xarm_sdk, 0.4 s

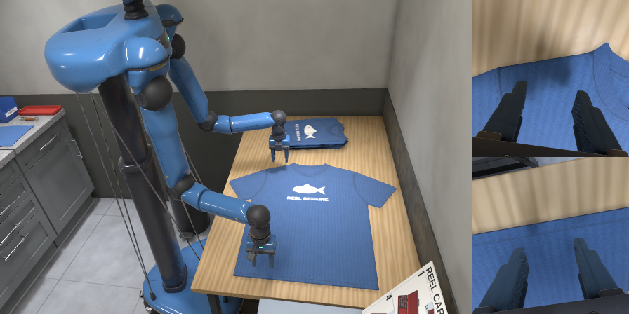R 356 -408 67, 0 0 -100, -98 22 0, 51. L 491 198 67, 0 0 -100, 98 -22 0, 51. Base. Camera 356 -1236 1096, -4 82 -57, 99 -2 -11
right.set_servo_cartesian([355.9, -408.4, 66.9, 179.9, 0.1, -102.5])
right.set_gripper_position(461)
left.set_servo_cartesian([490.6, 198.0, 67.0, 180.0, 0.1, 77.5])
left.set_gripper_position(463)
base.move(0.0, 0.0, 0.0)

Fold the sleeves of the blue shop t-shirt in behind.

right.set_servo_cartesian([355.1, -408.3, 58.5, 179.9, 0.1, -102.5])
left.set_servo_cartesian([489.9, 198.0, 58.8, 180.0, 0.1, 77.6])
